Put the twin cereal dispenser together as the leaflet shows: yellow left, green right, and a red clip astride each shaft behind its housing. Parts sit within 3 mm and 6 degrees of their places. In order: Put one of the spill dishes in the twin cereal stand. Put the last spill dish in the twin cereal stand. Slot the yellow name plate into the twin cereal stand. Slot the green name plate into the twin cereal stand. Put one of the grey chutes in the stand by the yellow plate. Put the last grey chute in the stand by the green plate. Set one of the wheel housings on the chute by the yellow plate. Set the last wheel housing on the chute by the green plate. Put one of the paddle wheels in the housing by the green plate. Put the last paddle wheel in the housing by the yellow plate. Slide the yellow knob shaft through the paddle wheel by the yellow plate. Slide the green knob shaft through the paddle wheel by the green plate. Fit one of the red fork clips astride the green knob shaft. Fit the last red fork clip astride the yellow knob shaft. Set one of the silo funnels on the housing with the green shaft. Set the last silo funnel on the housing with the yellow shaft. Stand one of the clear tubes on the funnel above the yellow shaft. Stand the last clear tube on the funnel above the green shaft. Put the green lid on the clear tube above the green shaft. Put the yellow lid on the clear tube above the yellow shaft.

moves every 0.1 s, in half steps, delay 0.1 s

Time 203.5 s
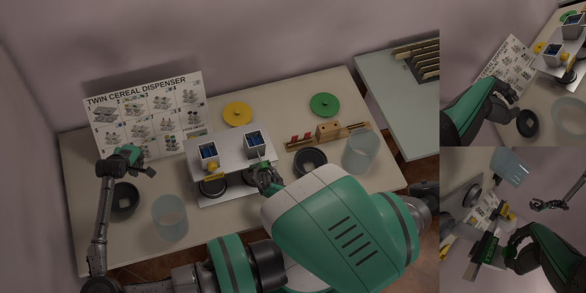C559 R527877453472499596405486473025t515526624i524566626m506567625r490543556l478541551e644852413 L429847438500600500483500401011t515466624i524440626m506440625r490460566l479461559e422809331

R495500511
R496500509
R498500510
R498500510
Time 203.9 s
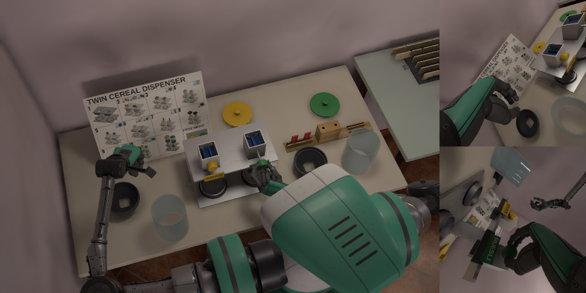C559 R526877456473499596405486473025t515526624i524566626m506567625r490543556l478541551e644852414 L429847438500600500483500401011t515466624i524440626m506440625r490460566l479461559e422809331

R495500511
R495500511
R496500509
R498500510
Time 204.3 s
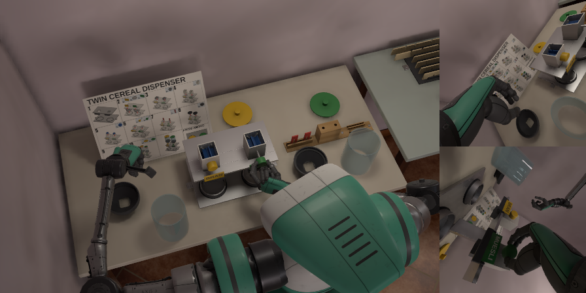C559 R526877458473499596405486473025t515526624i524566626m506567625r490543556l478541551e643852414 L429847438500600500483500401011t515466624i524440626m506440625r490460566l479461559e422809331

R497498512
R495498511
R496500509
R498500510e496496509
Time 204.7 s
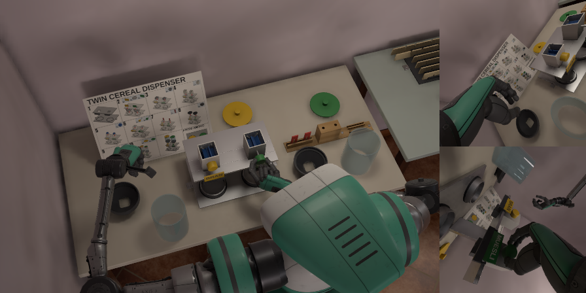C559 R525877460472499596405486473025t515526624i524566626m506567625r490543556l478541551e642852415 L429847438500600500483500401011t515466624i524440626m506440625r490460566l479461559e422809331

R497500512
R497500512
R497500507
R498498504
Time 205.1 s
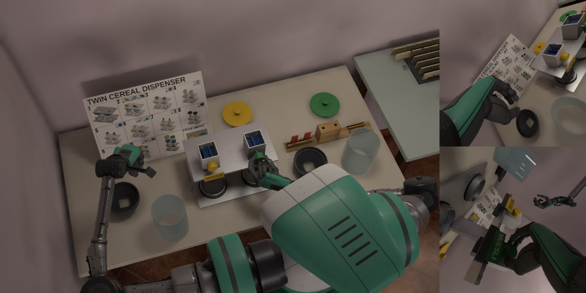C559 R524877463473499596405486473025t515526624i524566626m506567625r490543556l478541551e641852417 L429847438500600500483500401011t515466624i524440626m506440625r490460566l479461559e422809331

hold
hold
R500494500502502501500
R500490500504502500500
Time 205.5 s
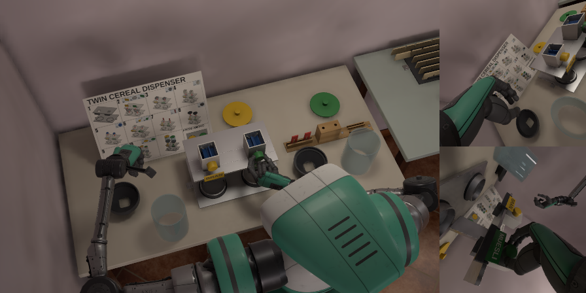C559 R524877463473499596405486473025t515526624i524566626m506567625r490543556l478541551e641852417 L429847438500600500483500401011t515466624i524440626m506440625r490460566l479461559e422809331

hold
hold
R498500504496500500500t502519494i498489497m500491496r499500499l500501500
R496502509494500499500t502518495
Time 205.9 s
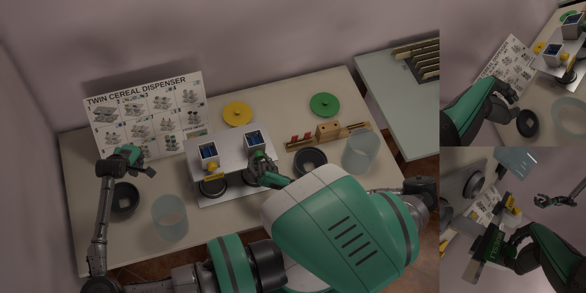C559 R524876463473498596405486473025t516526624i524566626m506567625r490543556l478541551e641852417 L429847438500600500483500401011t515466624i524440626m506440625r490460566l479461559e422809331

R498502510502500501500
R499502506508500501500m499492497
R500502500500500500500
R500498500490500498500
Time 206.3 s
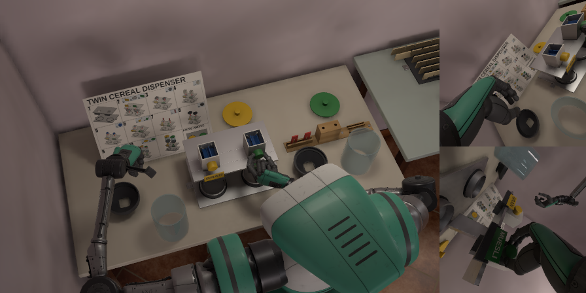C559 R523877465473497596405486473025t516525624i523566626m506566625r489543556l478542551e640852417 L429847438500600500483500401011t515466624i524440626m506440625r490460566l479461559e422809331

R500498500498500499500
R499500502508500501500
R500500500502500501500
R499498502492500499500
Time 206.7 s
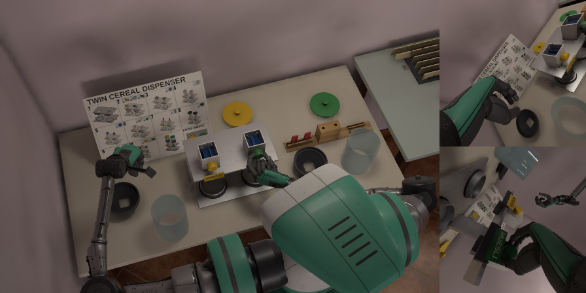C559 R523877465473498596405486473025t516525624i523566626m506566625r489543556l478542551e640852417 L429847438500600500483500401011t515466624i524440626m506440625r490460566l479461559e422809331

R499498502496500498500
R499500502506500501500t500519495i499490497
R499502502
R500500504
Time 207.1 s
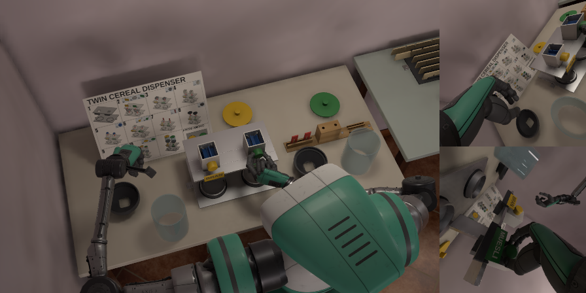C559 R523877466474499596405486474025t516525624i523566626m506566625r489543556l478542551e640852417 L429847438500600500483500401011t515466624i524440626m506440625r490460566l479461559e422809331

R501496503
R500492500
R500492500502500501500
hold
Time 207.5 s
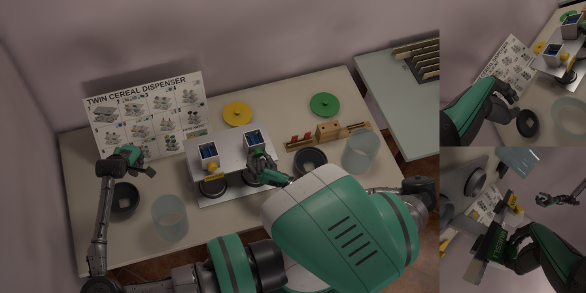C559 R523876466473498596405486474025t515525624i524565625m506566625r489543556l478542551e640852417 L429847438500600500483500401011t515466624i524440626m506440625r490460566l479461559e422809331

R503498497
R502498494
R502500496
R501502498
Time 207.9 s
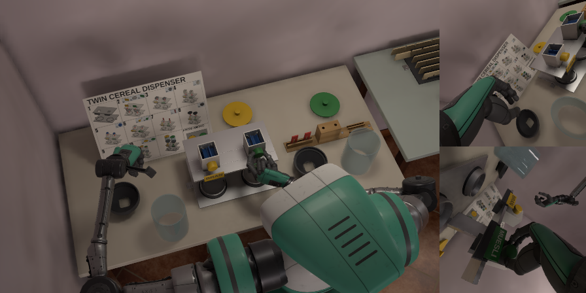C559 R523876466474498596405486473025t515525624i524565625m506566625r489543556l478542551e640852417 L429847438500600500483500401011t515466624i524440626m506440625r490460566l479461559e422809331

R501506498
R500506500
R500504500
hold
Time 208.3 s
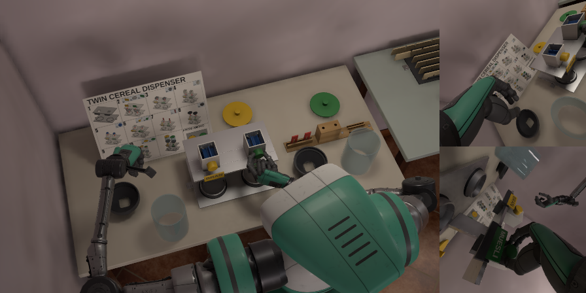C559 R523877465474497596405486473025t515525624i524565625m506566625r489543556l478542551e640852417 L429847438500600500483500401011t515466624i524440626m506440625r490460566l479461559e422809331

R501500498
hold
R501500498
hold
hold
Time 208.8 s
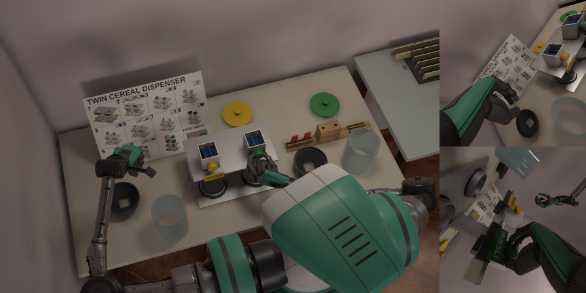C559 R523877465474497596405486473025t515525624i524565625m506566625r489543556l478542551e640852417 L429847438500600500483500401011t515466624i524440626m506440625r490460566l479461559e422809331

hold
Rt500510498i499495499m500496499
Rt501500500i500499500m500499500
Rt500499500i500501500m500501500
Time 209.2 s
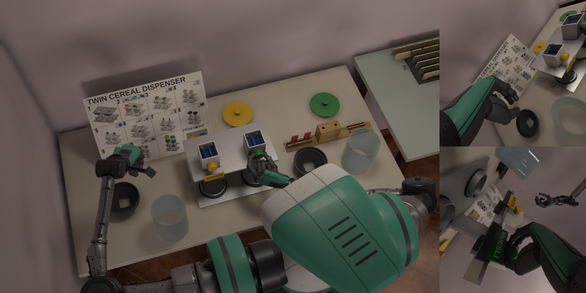C559 R523877465474497596405486473026t515525624i524566626m506567625r489543556l478542551e640852417 L429847438500600500483500401011t515466624i524440626m506440625r490460566l479461559e422809331

Rt500499500i500502500m500502500
Rt500499500i500502500m500503500
Rt500498500i500503500m500503500
Rt500495500i500507500m500505500r500499504l501498503
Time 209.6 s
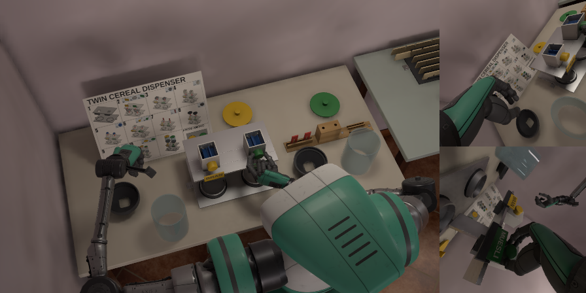C559 R523877465474497596405486473031t515523624i524568626m506569625r489543556l478542551e640852417 L429847438500600500483500401011t515466624i524440626m506440625r490460566l479461559e422809331

Rt500496500l500499503
Rt500498500i500504500r500498507l500499503
Rl501497504
Rr500501503l501498504
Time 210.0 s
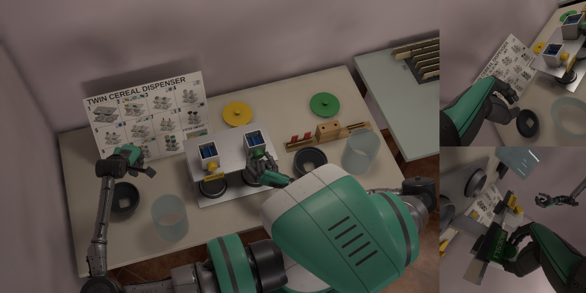C559 R523877465474497596405486473040t515519624i524575626m506574625r490541561l478541554e640852417 L429847438500600500483500401011t515466624i524440626m506440625r490460566l479461559e422809331

Rr500500502l501499503
Rr500500502
Rl501500502
R501498492r500500501
R504498480r500499501
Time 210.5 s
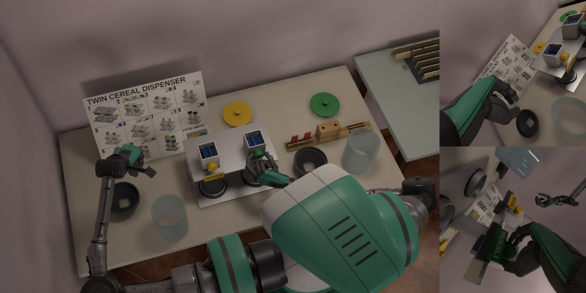C559 R523877465474497596405486473040t515519624i524575626m506574625r490541565l479539558e640852417 L429847438500600500483500401011t515466624i524440626m506440625r490460566l479461559e422809331

R509498469
R511496465
R515494465497502501500
R522494464491508501500
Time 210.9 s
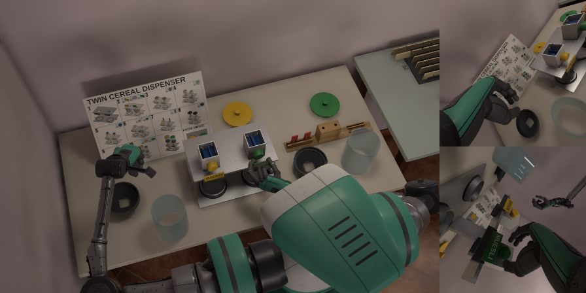C559 R525876459474498596405486473040t515519624i524575626m506574625r490540566l479539559e642853415 L429847438500600500483500401011t515466624i524440626m506440625r490460566l479461559e422809331

R528490471487514501500t500506500i500493500m500494500
R531488483480520502500t500512500i500487500m500489500
R533488495475524502500t500512500m501489500
R532490503472524503500t500507499i499496499m500497499e507492499
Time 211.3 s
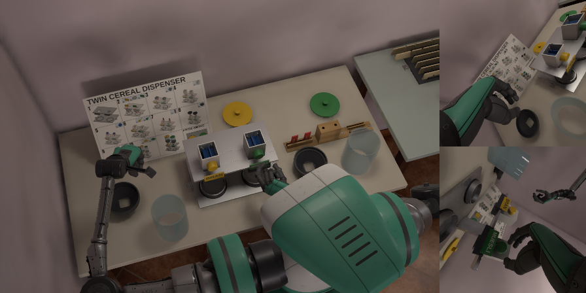C559 R532875454485510598402482487024t515527625i524566626m506566626r490540566l479539559e645852411 L429847438500600500483500401011t515466624i524440626m506440625r490460566l479461559e422809331

R532492512472524503500t500501500i500498500m500498500
R530494515471524503500t500501499i500497499m500498499
R529496519470524504500t501511497i499492498m500493498r500500498l500501499
R527496523472522505500t500501500i500499500m500499500r501500500l500500501
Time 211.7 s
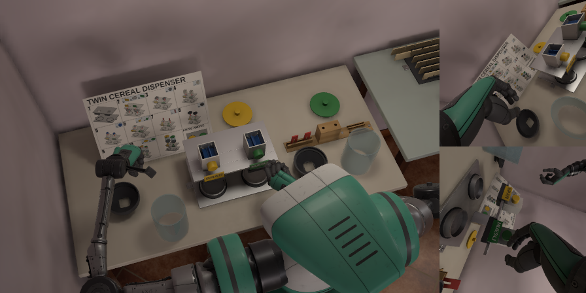C559 R539874456501531595402479508014t515531624i524561625m506562625r490540566l479539559e647851411 L429847438500600500483500401011t515466624i524440626m506440625r490460566l479461559e422809331

R526498526472522505500t500503500i500499500m500499500l500501500
R527498529471522507500t501510496i499495498m500495498r500501498l500500498
R526500531470522509500t499497501i500502501m500501501r500500501l500500501
R525500533470522509500l500500501
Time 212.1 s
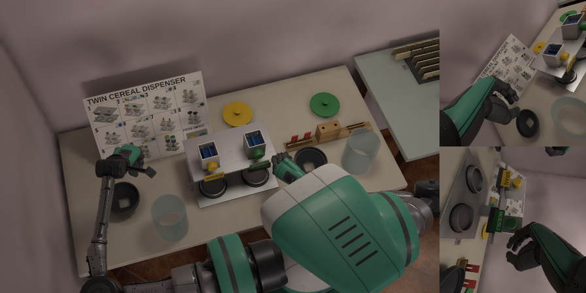C559 R546875461514551585406479528001t516541621i523556624m506557623r490541564l479539558e647849412 L429847438500600500483500401011t515466624i524440626m506440625r490460566l479461559e422809331

R524500536472524510500r500500502
R525502539474524510500t500497501i500502500
R524504541475522513500
R525502543474522515500
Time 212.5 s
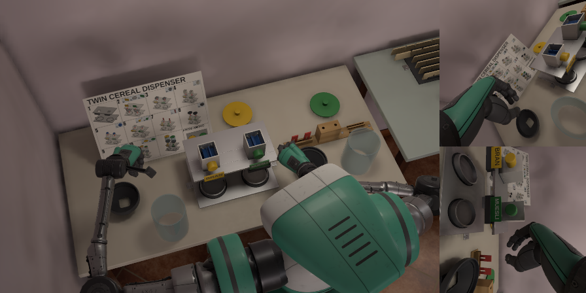C559 R551876469523568569415480548013t515532624i523561626m506561625r490540566l479539560e646848415 L429847438500600500483500401011t515466624i524440626m506440625r490460566l479461559e422809331

R524502545475524518500
R523502547477524518500
R524504550479524519500e502488510
R526506550481524520500
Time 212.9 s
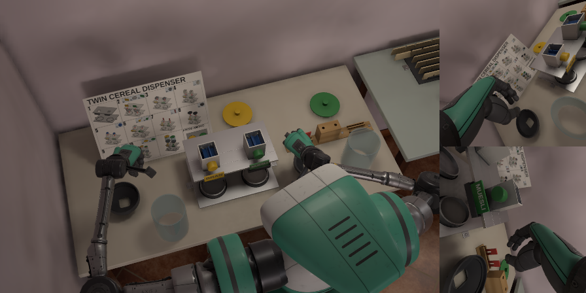C559 R557877478523583551427480566013t515532624i523561625m506561625r490540566l479539560e646846416 L429847438500600500483500401011t515466624i524440626m506440625r490460566l479461559e422809331

R526506550481524520500
R526508550482524521500
R528510551483524523500
R528512551483524523500
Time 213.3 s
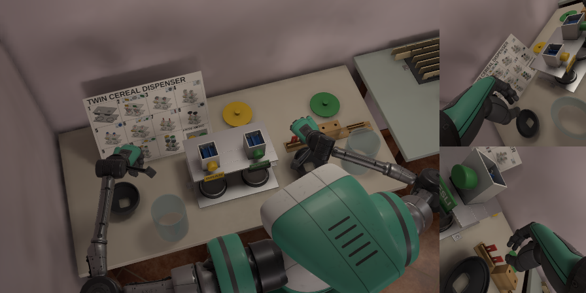C559 R562880488517592535444480580013t515532624i523561625m506561625r490540566l479539560e646844418 L429847438500600500483500401011t515466624i524440626m506440625r490460566l479461559e422809331

R529516549483522523500
R530522548485522524500
R530532546486522522500
R528542540487520520500
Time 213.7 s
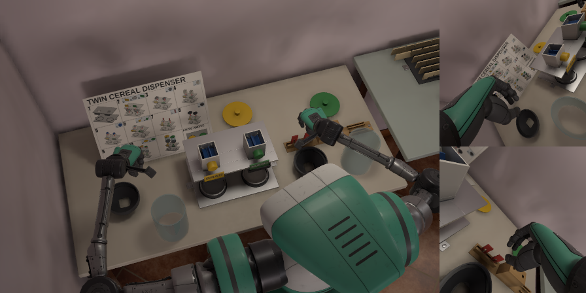C559 R568884499504598521462482591013t515532624i523561625m506561625r490540566l479539560e646845418 L429847438500600500483500401011t515466624i524440626m506440625r490460566l479461559e422809331

R522544529490516518500
R513542516495510511500
R504532506498504504500
R502514501
